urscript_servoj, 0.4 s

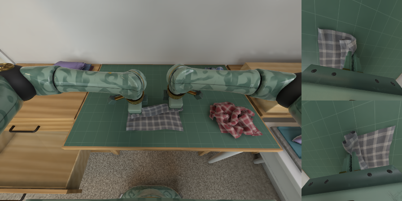R joints 90 30 -92 109 96 -100 22, 498 -94 848, 24 0 -97, -97 0 -24, 4. L joints 94 24 -98 109 96 -98 28, 478 59 841, 23 0 -97, 97 0 23, 4. Torso joints 254. Base. Head 0 52. Camera 178 0 1282, 62 0 -78, 0 -100 0
servoj([1.5789, 0.5221, -1.6110, 1.9073, 1.6738, -1.7513, 0.3874]) # right
rq_move(246) # right
servoj([1.6349, 0.4173, -1.7061, 1.9085, 1.6778, -1.7088, 0.4931]) # left
rq_move(247) # left
set_torso([0.254])
set_base([0.000, 0.000, 0.0000])
set_head([0.0017, 0.9006])

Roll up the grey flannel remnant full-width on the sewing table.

servoj([1.5748, 0.5440, -1.7154, 2.1903, 1.3629, -1.8680, 0.7331]) # right
rq_move(243) # right
servoj([1.6537, 0.4213, -1.8218, 2.1703, 1.3947, -1.8398, 0.8508]) # left
rq_move(241) # left
set_head([0.0017, 0.9019])
